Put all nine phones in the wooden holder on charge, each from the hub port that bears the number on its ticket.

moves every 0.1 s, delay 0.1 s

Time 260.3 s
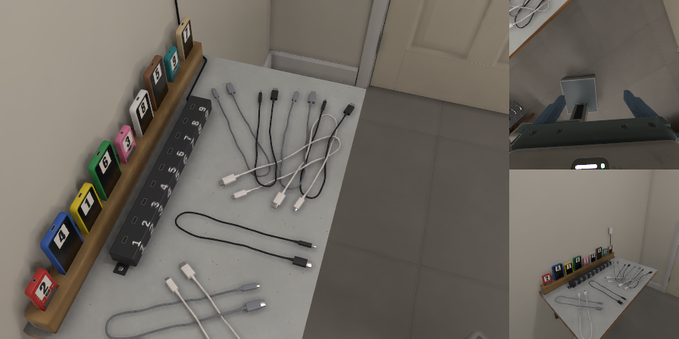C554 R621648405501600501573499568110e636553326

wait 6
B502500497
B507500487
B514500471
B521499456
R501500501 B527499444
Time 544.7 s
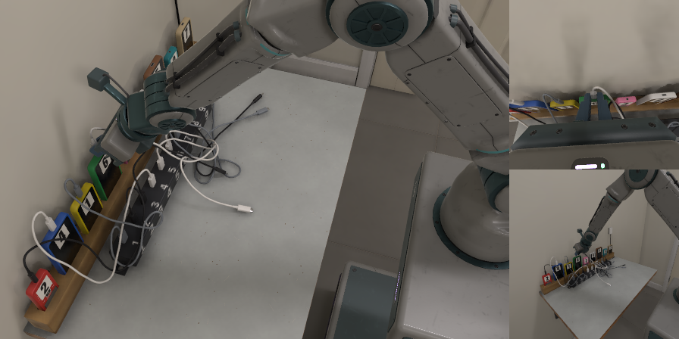C554 R432677393435573522530499595011e531574360

R501503500
R501504500
R501503500
hold
hold
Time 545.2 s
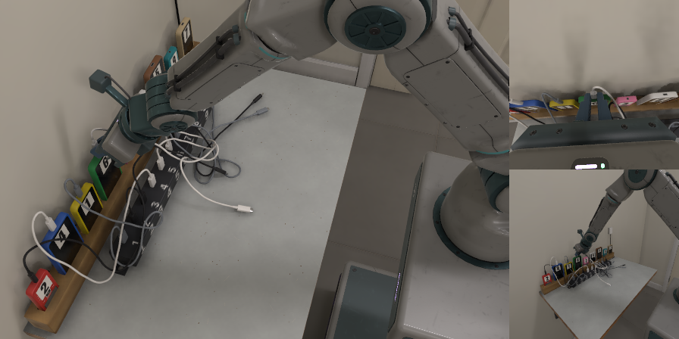C554 R432677393435573522530499595011e530574360

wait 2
R500504500
R500505500
R500506500
R501506500
R501507500
R501507500
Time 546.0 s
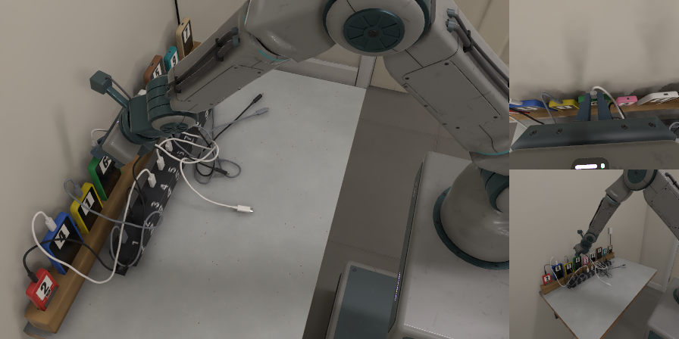C554 R432678393434572522531499595011e530575359

R501507500
hold
hold
hold
hold
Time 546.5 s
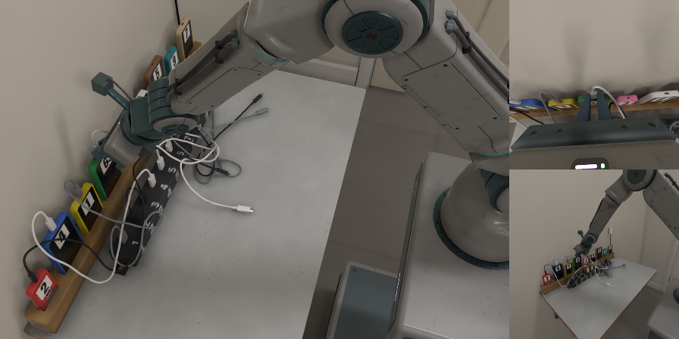C554 R432679393434572522530499595011e530575359

R500503500
R500502500
hold
R500501500
hold
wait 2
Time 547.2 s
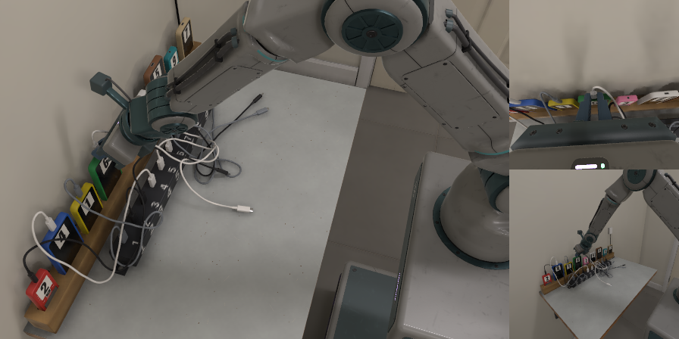C554 R432679393435573522531499595011e530575359

hold
hold
R500500500
R500499500
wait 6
R500500500500500500514
R500500500500500500511
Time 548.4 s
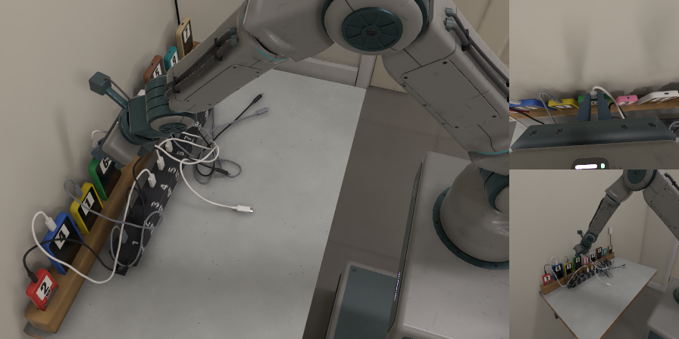C554 R432679393435573522531499595011e530575360

hold
hold
hold
hold
R507496498
R514492496500500500504
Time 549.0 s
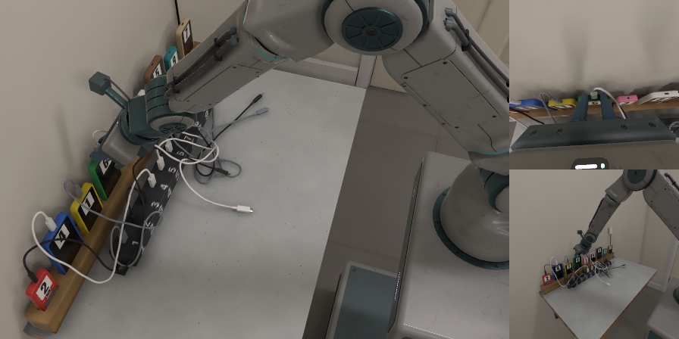C554 R432679392435573522530499595022e530575360

R523488493499500499500
R530488491499500497500
R535489490498500495500
R537492489498500493500
R537496492497499490500
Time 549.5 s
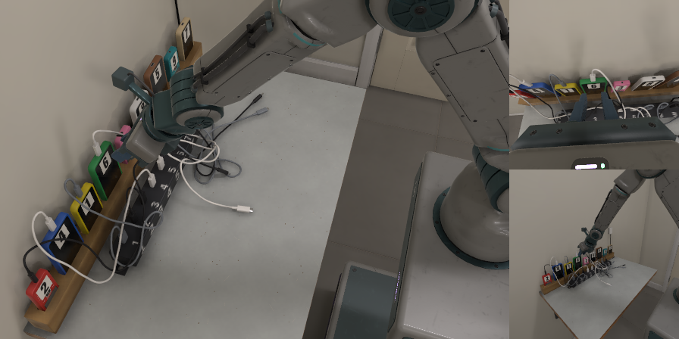C554 R445673388438576521531499595026e540567358

R537502494496499488500
R538507498496500487500e519492524
R537511498496500486500
R534511499496500487500
R529509500496500488500
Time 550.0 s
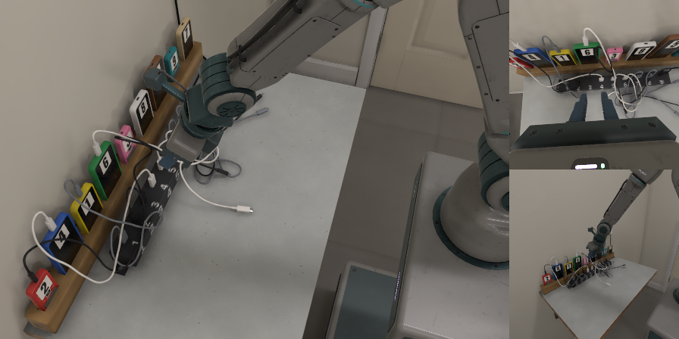C554 R465675386456588515530499595026e552560368

R521507500497500491500
R513505499498500494500
R507502499
hold
hold
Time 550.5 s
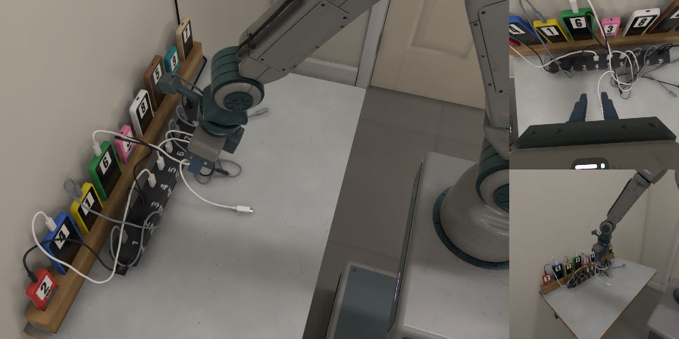C554 R475678385468594511530499596026e555560372

hold
R502503504500499496500
R505506508499497493500
R508509513498496489500
R511510516498495487500
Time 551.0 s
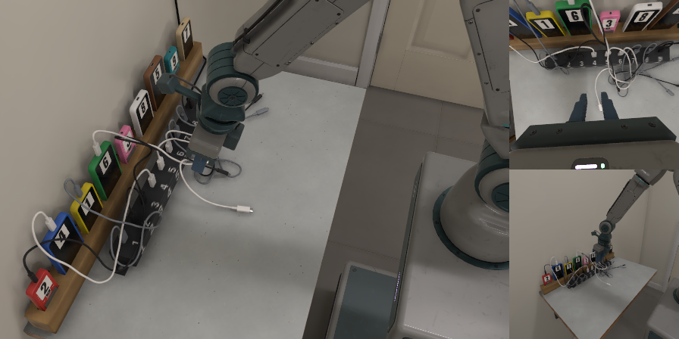C554 R477680388475596509527498596026e554560374

R512511516498494485500
R512511516498494485504
R512512516498494485500
R513512516498494485497
R512513516498494485500e484517519
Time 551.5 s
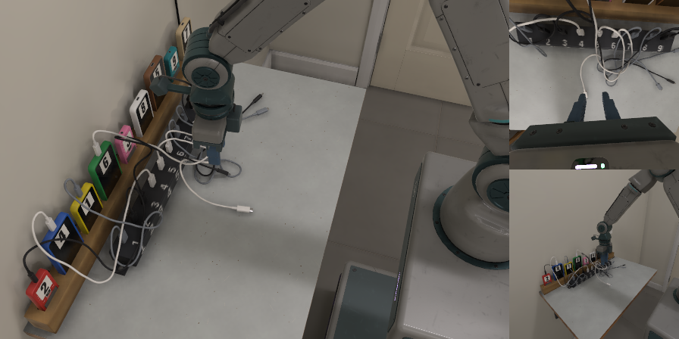C554 R483686396502600504515496599029e547566384

R511516517498494485500
R508523516498494485500
R504528514498494485500
R501529511498495486500
R500526508499496489500
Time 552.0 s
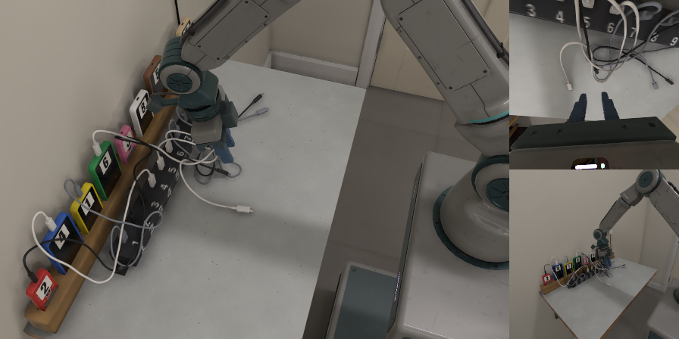C554 R488697405530596501503498600027e535579393

R500520505500497492500
R500513504500498495500
R500506502
R500502500500499500500
hold
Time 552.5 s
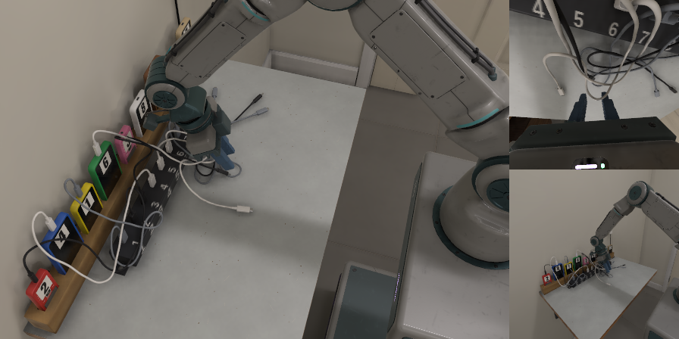C554 R487705407540592502498499600027e526590396

hold
R499500501499499502500
R498501501499497505497
R497502500499496509507
R497503500499495512506
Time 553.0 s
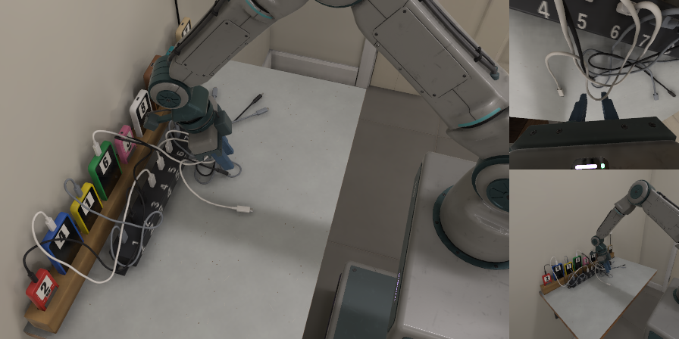C554 R487706407535594502495499600024e527589396

R496503501499494513500
R496503500499494512500
R496504499499494511500
R496506499499495510500
R497509500499497506500
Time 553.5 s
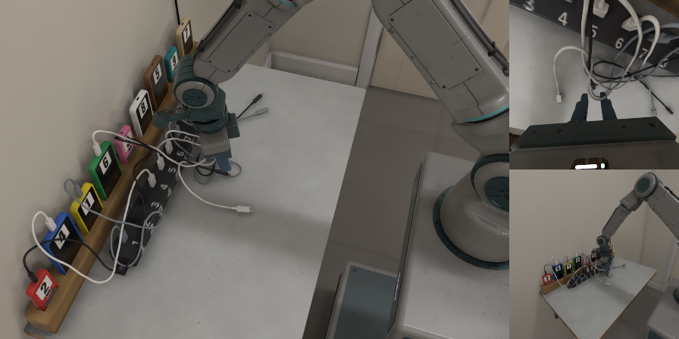C554 R485708407513599503484499599022e534583398

R498510500499499503503
R499509499500500501503
R499507499500500500495
hold
hold
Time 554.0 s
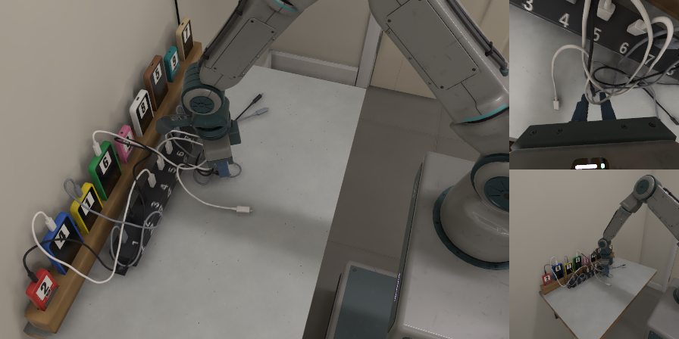C554 R484712406509600503482499598020e533585399

hold
hold
hold
hold
R500501500501500498500
R500502500501500496503
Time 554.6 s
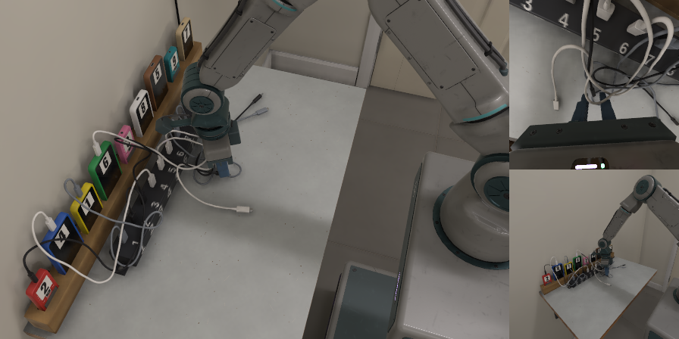C554 R484712406509600503483499598020e533585399

R499502500502499493503
R499502500502499491496
R498503499502499490500
R499503500502498490500
R500502500502498490500
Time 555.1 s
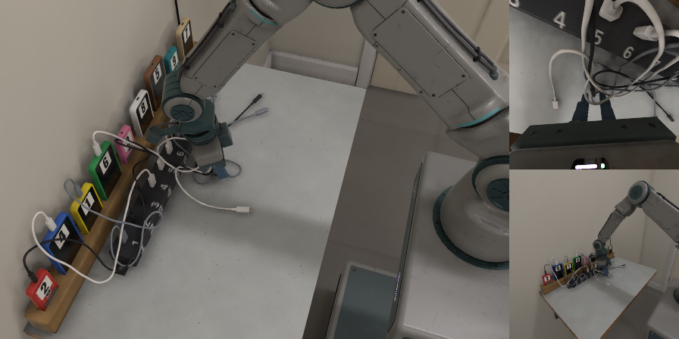C554 R483714406524597506481499598019e527589397

R499502500502499490500
R499502500503499490500
R499503500502498491503
R499503500502499493503
R500504500501500496495
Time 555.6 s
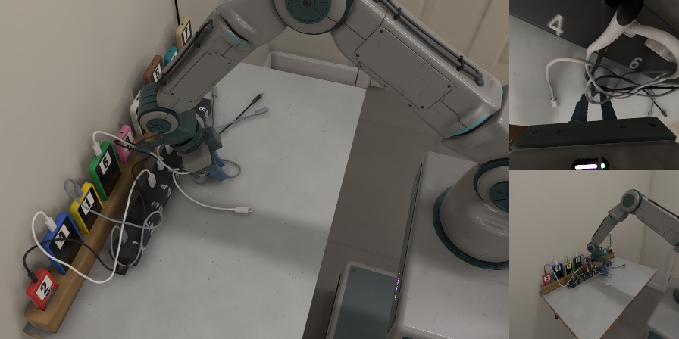C554 R483715406541591511478499597022e520597394

R500504500
R500503500
hold
hold
R500500500
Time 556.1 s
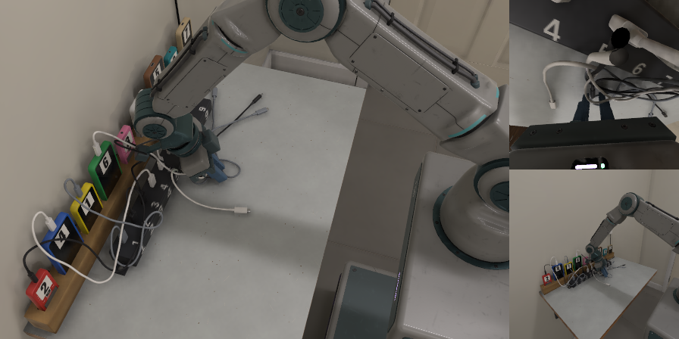C554 R483716406543590511478499597017e518600393

hold
hold
hold
R499500500500501501500
R498500499500502502500
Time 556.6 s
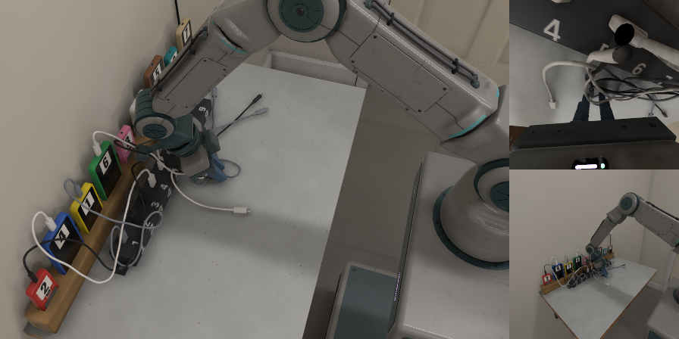C554 R483716406542590511478498598017e518600393

R497501498499503504500
R496501497499504505500
R496501498499505505500
R496501498499504504500
R498502499499502503500
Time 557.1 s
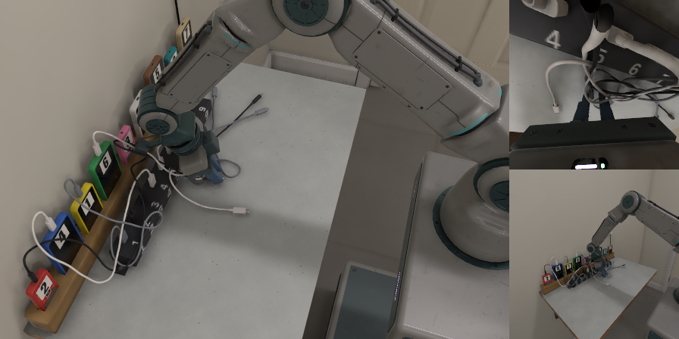C554 R481717405536593507485498599017e519598394

R499502499
hold
hold
hold
hold
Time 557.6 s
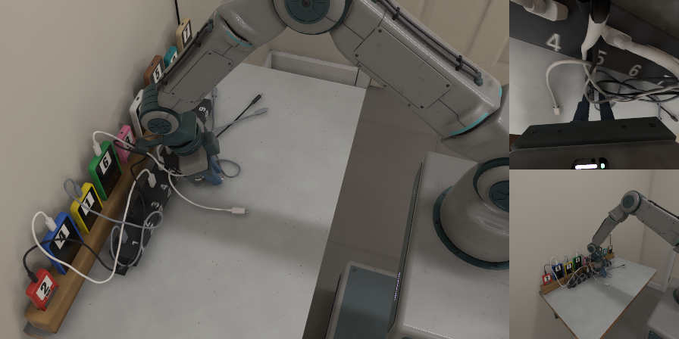C554 R480717405534594506486499599017e520598395

hold
R500500500500500500493
R500500499500500500483
hold
hold
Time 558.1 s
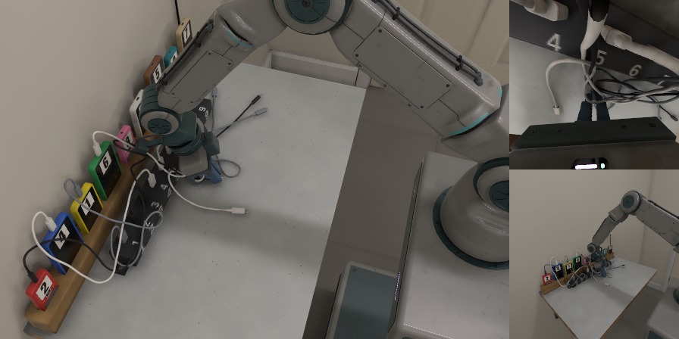C554 R480717405534594506486499599007e520598395

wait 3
R502499499500501500500
R504498499500502499500
R505497499500502499500
R505498499500502499500
R506498498500504498500
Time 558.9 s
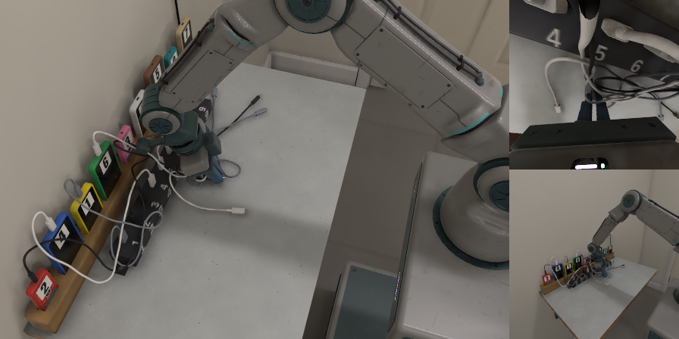C554 R482717404535593505488499599007e520597395

R506499498500505498500
R506500498500504498500
R507500498500504497500
R507500498500505497500
R506500498500505498500
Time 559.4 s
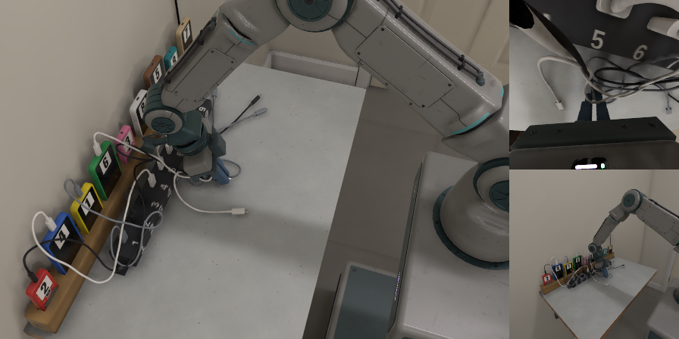C554 R485716403539592503495499600007e521597395

R506500498500505498500
R506500498500505498500
R506500498500505497500
R506500498500504497500
R506500498500503497500
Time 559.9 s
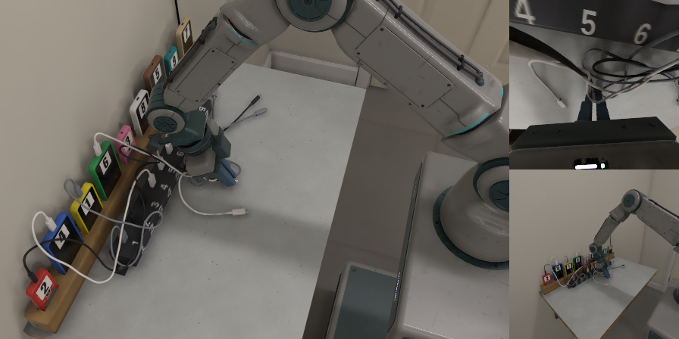C554 R488716402543590499505499600007e521597395

R506500498500503497500
R506500498499503497500
R506500498499503497500
R507500498499503497500
R507500498500503496500
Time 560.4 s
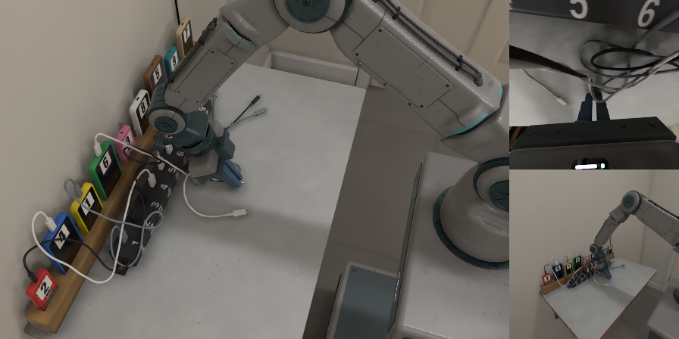C554 R491716401548588495511499599007e520598396

R507500498500503496500
R506500497499503496500
R507499498499502497500
R507499498499502497500
R507499498499503496500
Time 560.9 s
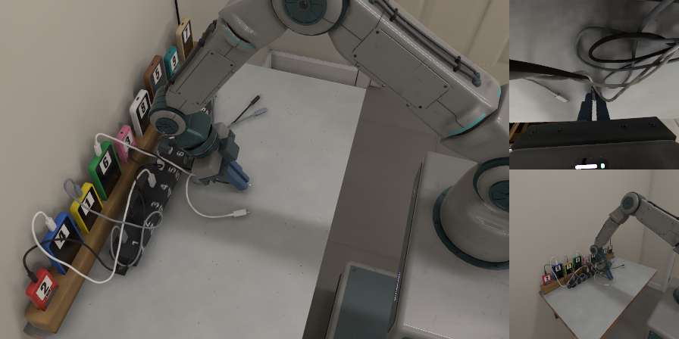C554 R495716400553584492516499599007e520599396

R507500498500503496500
R506500498500502496500e500503504
R506500497499502497500
R506500498499503497500
R506500497499503496500
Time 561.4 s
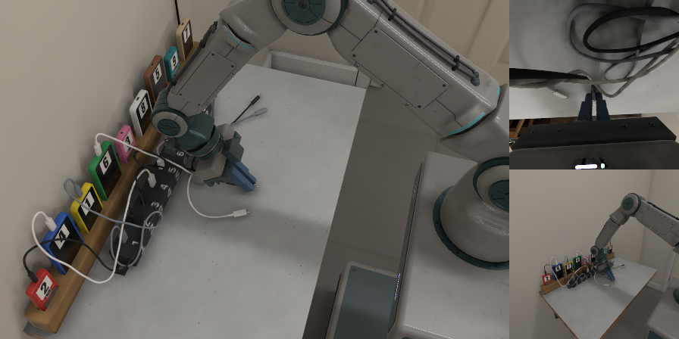C554 R498716398558581489520499598007e520600398

R506500497499502496500
R506499498499502496500
R505499499500502497500
R503500499500502498500
hold
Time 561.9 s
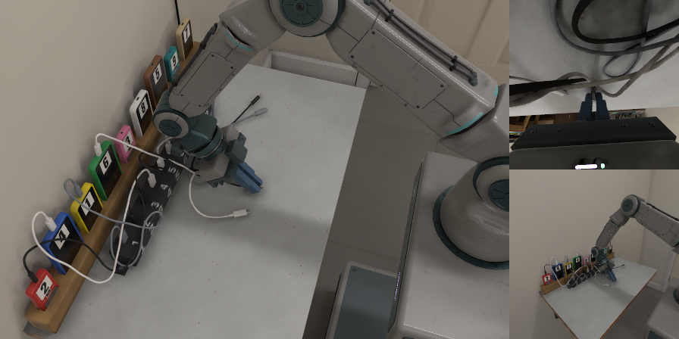C554 R501716397562577485525499597007e519602398

hold
hold
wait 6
R500500500500500500514
R500500500500500500511
hold
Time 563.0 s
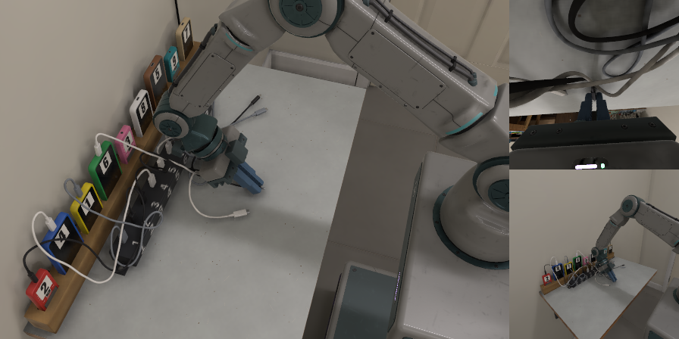C554 R502716397563576484526499597020e519602398

hold
hold
hold
R500500500499500498500
R499501500499499496500
